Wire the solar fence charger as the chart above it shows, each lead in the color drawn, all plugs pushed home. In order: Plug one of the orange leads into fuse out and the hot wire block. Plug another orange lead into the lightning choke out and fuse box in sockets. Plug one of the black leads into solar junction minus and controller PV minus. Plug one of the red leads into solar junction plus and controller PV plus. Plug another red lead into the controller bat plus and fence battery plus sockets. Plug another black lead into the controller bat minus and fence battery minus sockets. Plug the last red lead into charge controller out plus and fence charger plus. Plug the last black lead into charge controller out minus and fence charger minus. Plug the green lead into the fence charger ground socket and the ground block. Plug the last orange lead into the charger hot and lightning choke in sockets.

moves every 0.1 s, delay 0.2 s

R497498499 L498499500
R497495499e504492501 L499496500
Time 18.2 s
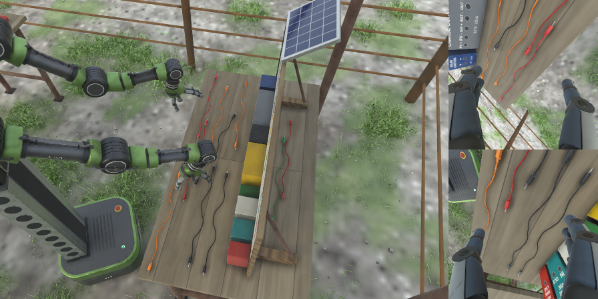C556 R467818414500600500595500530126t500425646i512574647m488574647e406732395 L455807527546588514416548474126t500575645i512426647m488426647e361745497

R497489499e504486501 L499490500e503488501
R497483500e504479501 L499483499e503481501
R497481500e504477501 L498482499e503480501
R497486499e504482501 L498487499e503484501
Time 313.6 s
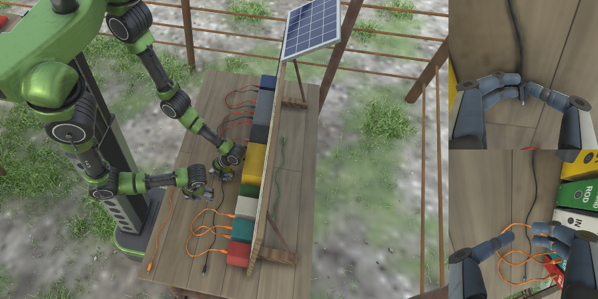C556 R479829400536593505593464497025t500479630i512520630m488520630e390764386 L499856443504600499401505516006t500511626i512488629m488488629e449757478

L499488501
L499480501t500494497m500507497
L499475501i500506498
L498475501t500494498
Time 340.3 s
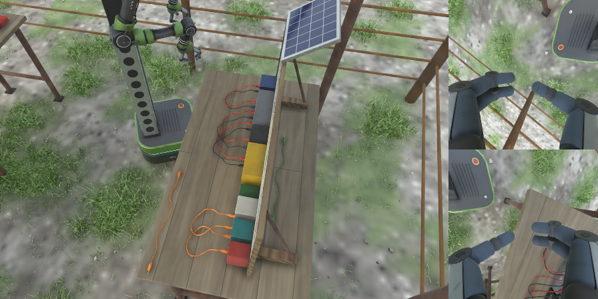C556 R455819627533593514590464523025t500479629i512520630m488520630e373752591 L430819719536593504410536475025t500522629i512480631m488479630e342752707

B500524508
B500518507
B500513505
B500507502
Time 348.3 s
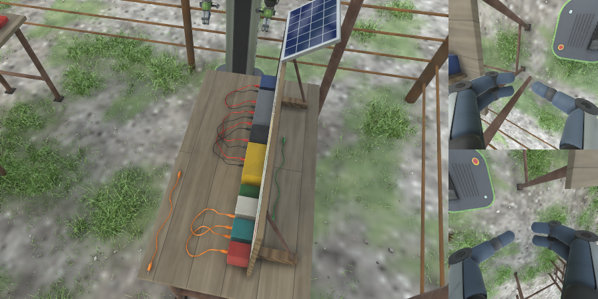C556 R483819705499593464482464408025t500479629i512520630m488520630e486752795 L577819688488593466516536592025t500522629i512480631m488479630e605752773

B501570505
B501571505
B502571504
B502571504
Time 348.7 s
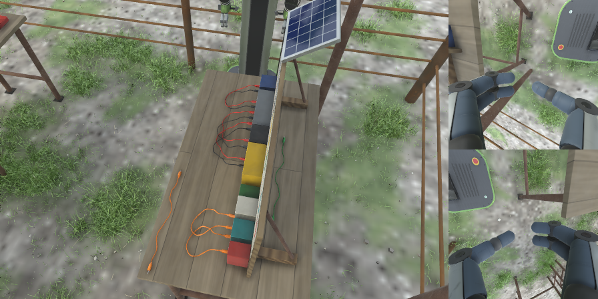C556 R510819699499593464483464408025t500479629i512520630m488520630e515752788 L604819683488593466515536592025t500522629i512480631m488479630e635752768

B502571505
B501570505
B501567504
B501565504
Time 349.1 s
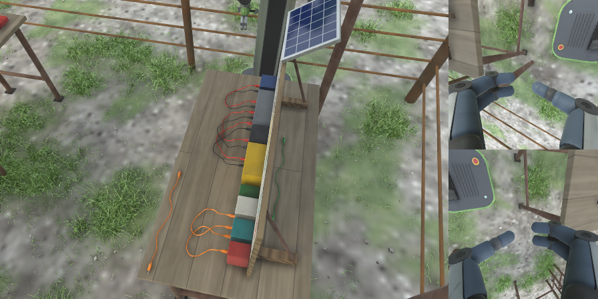C556 R545819692500593464484464408025t500479629i512520630m488520630e545752781 L639819677489593466514536592025t500522629i512480631m488479630e664752763

B502563504
B502561504
B501558504
B501554503
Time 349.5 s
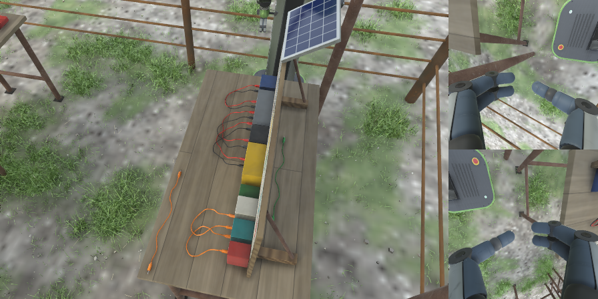C556 R573819686500593464486464408025t500479629i512520630m488520630e571752776 L667819673489593465512536593025t500522629i512480631m488479630e691752759

B501550503
B501545503
B501541503
B501536502
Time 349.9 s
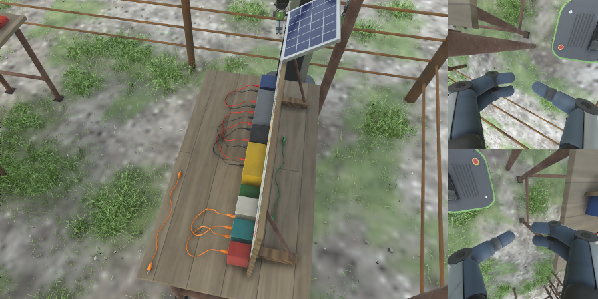C556 R593819683500593464486464408025t500479629i512520630m488520630e593752772 L687819670489593465512536593025t500522629i512480631m488479630e713752756

B501531502
B501526502
B501521501
B500516501
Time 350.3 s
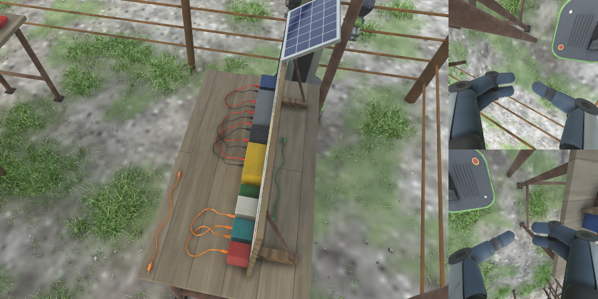C556 R608819680500593464487464408025t500479629i512520630m488520630e606752769 L702819668490593465511536593025t500522629i512480631m488479630e726752754

B500510501
hold
hold
hold
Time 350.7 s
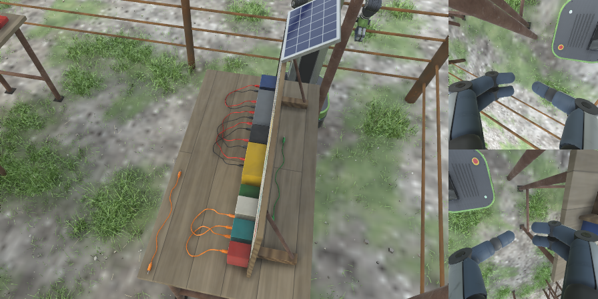C556 R614819679500593464487464407025t500479629i512520630m488520630e611752768 L708819667490593465511536593025t500522629i512480631m488479630e731752753

B500501499
B500504496
B500508491
B500512486
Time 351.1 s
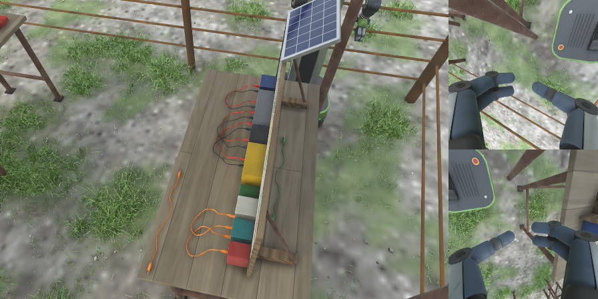C556 R613819679501593464487464408025t500479629i512520630m488520630e612752769 L707819667490593465511536593025t500522629i512480631m488479630e731752753

B501516482
B501521477
B501525472
B501529467
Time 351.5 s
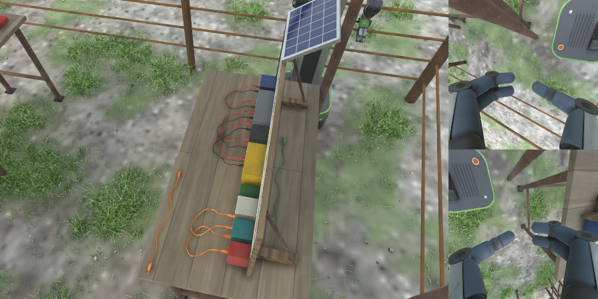C556 R617819681499593464482464408025t500479629i512520630m488520630e620752770 L710819664488593466516536592025t500522629i512480631m488479630e739752749

B501533462
B501536458
B502540454
B503544450
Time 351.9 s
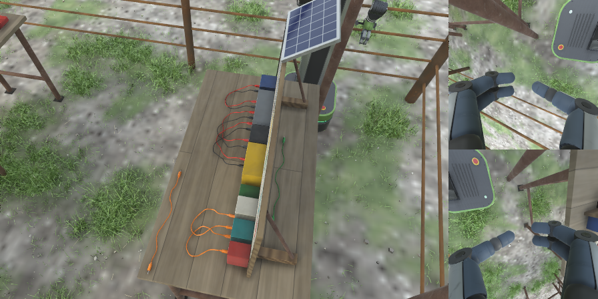C556 R624819684495593464473464411025t500479629i512520630m488520630e638752773 L715819658485593467525536590025t500522629i512480631m488479630e753752738

B503547445
B503550442
B503553439
B503556436
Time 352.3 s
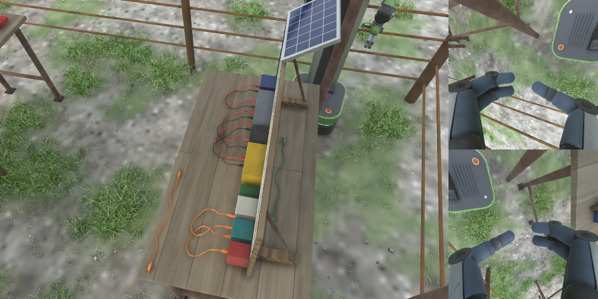C556 R637819688489593465458464417025t500479629i512520630m488520630e664752773 L722819646479593470540536584025t500522629i512480631m488479630e772752720

B504559432
B505561429
B505563427
B505565425
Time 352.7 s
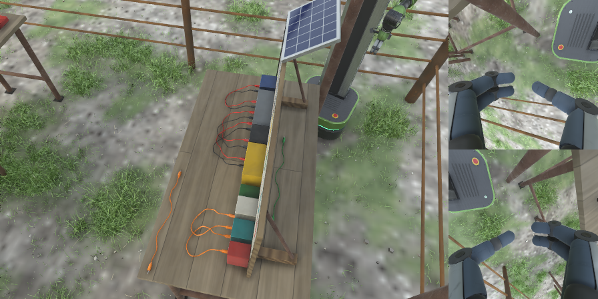C556 R653819690482593468442464427025t500479629i512520630m488520630e696752767 L728819632474593475556536574025t500522629i512480631m488479630e792752694

B505567423
B505568421
B506569420
B506571419
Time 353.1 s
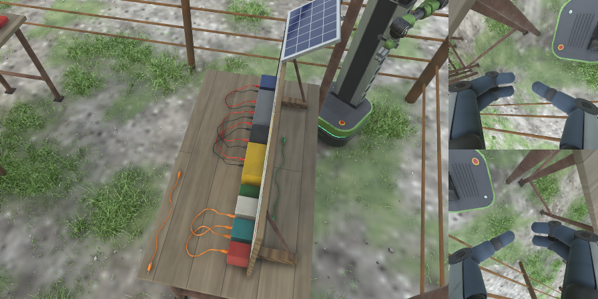C556 R668819688476593472429464440025t500479629i512520630m488520630e730752753 L730819616469593481570536562025t500522629i512480631m488479630e807752660

B506572418
B506572417
B506571417
B506571417
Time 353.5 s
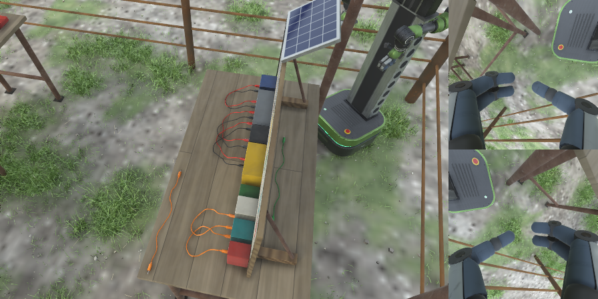C556 R688819680470593480415464462025t500479629i512520630m488520630e762752730 L729819594465593490584536540025t500522629i512480631m488479630e814752620

B506571417
B506571418
B506570419
B505569421
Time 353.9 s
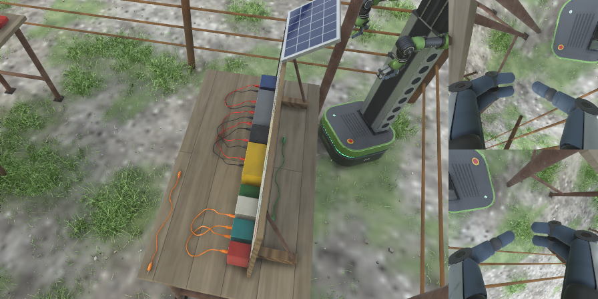C556 R702819671466593487409464481025t500479629i512520630m488520630e788752699 L723819578464593498591536521025t500522629i512480631m488479630e811752580

B505567422
B505566424
B505564426
B504562429
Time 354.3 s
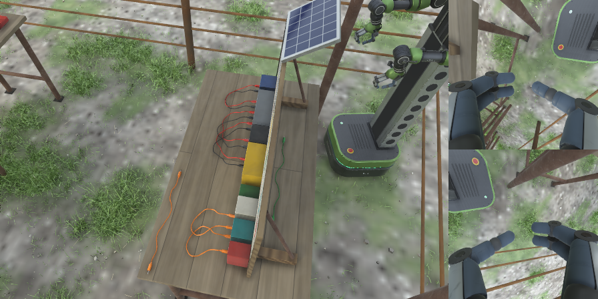C556 R716819655464593497407464506025t500479629i512520630m488520630e804752665 L711819560464593507593536496025t500522629i512480631m488479630e799752544

B504560431
B504557434
B504554437
B503551441
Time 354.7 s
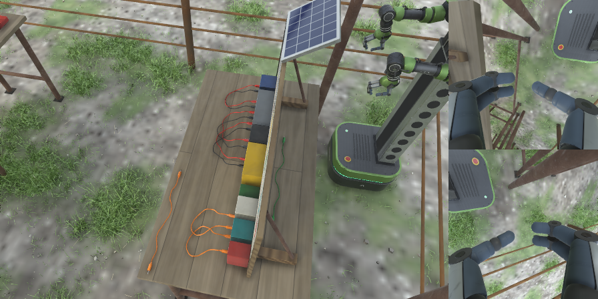C556 R722819643464593503409464523025t500479629i512520630m488520630e812752632 L701819550466593514591536479025t500522629i512480631m488479630e782752515

B503549444
B503545448
B502542452
B502538456
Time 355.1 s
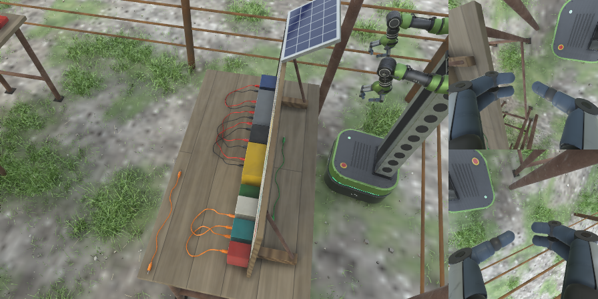C556 R727819630465593510415464538025t500479629i512520630m488520630e813752605 L689819543469593519586536464025t500522629i512480631m488479630e763752494

B501534460
B501530465
B501526470
B501523474
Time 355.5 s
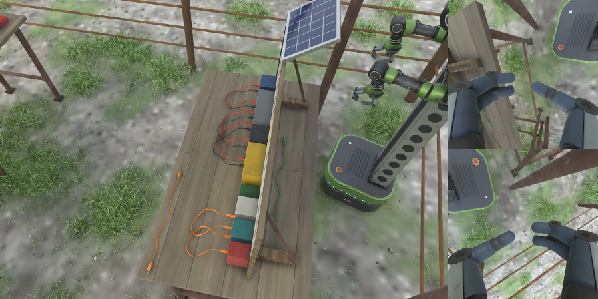C556 R728819620467593514420464549025t500479629i512520630m488520630e811752585 L680819538472593523581536453025t500522629i512480631m488479630e748752482

B500518479
B500514484
B500510489
B500506494
